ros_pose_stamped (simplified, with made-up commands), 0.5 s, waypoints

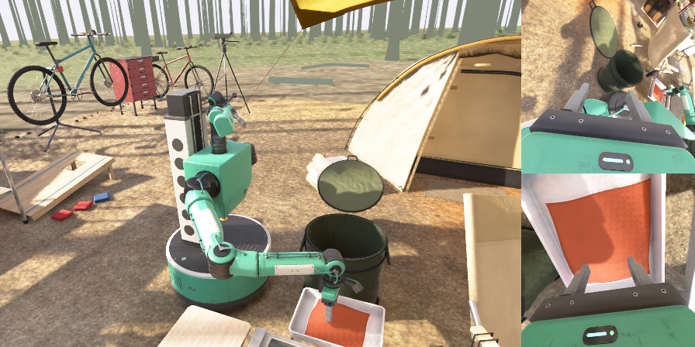R 703 -389 405, 4 0 -100, -4 -100 0, 70. L 11 348 851, 78 6 -62, 36 -86 37, 70. Camera 846 -1299 1341, -37 84 -40, 92 40 -3
right_pose: {position: {x: 0.7034, y: -0.3894, z: 0.4054}, orientation: {x: -1.000, y: 0.020, z: -0.020, w: 0.000}}
right_gripper: {position: 0.0700}
left_pose: {position: {x: 0.0110, y: 0.3479, z: 0.8506}, orientation: {x: 0.864, y: 0.253, z: 0.426, w: 0.092}}
left_gripper: {position: 0.0700}

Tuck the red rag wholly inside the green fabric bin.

right_pose: {position: {x: 0.7040, y: -0.3875, z: 0.3533}, orientation: {x: -0.999, y: 0.020, z: -0.026, w: -0.002}}
left_pose: {position: {x: 0.0110, y: 0.3478, z: 0.8504}, orientation: {x: 0.864, y: 0.253, z: 0.426, w: 0.091}}
